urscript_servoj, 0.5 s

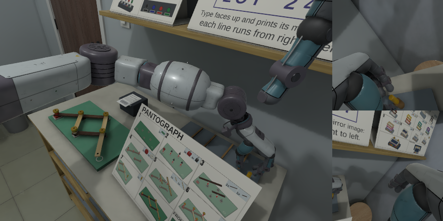R joints 149 38 -81 117 -92 115 -78, 590 -98 522, 0 -1 -100, 87 -50 0, 119, tips 21 -14 152, 30 130 154, 6 130 155. L joints 112 35 -93 89 86 -46 -1, 820 16 103, 0 0 -100, -58 82 0, 26, tips 22 -35 153, 34 -81 155, 9 -81 154. Torso joints 436. Base. Camera 334 -136 609, 48 66 -58, 83 -56 6
servoj([2.5932, 0.6666, -1.4168, 2.0376, -1.6001, 2.0071, -1.3610]) # right
rq_move(0) # right
set_thumb([0.021, -0.014, 0.152]) # right
set_index([0.030, 0.130, 0.154]) # right
set_middle([0.006, 0.130, 0.155]) # right
servoj([1.9549, 0.6101, -1.6279, 1.5450, 1.5077, -0.8106, -0.0222]) # left
rq_move(199) # left
set_thumb([0.022, -0.035, 0.153]) # left
set_index([0.034, -0.081, 0.155]) # left
set_middle([0.009, -0.081, 0.154]) # left
set_torso([0.436])
set_base([0.000, 0.000, 0.0000])

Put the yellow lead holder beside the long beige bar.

servoj([2.5994, 0.6649, -1.4135, 2.0343, -1.5974, 2.0109, -1.3628]) # right
servoj([1.9388, 0.5774, -1.6525, 1.5053, 1.4994, -0.7745, -0.0271]) # left
rq_move(198) # left
set_thumb([0.022, -0.034, 0.153]) # left
set_torso([0.433])
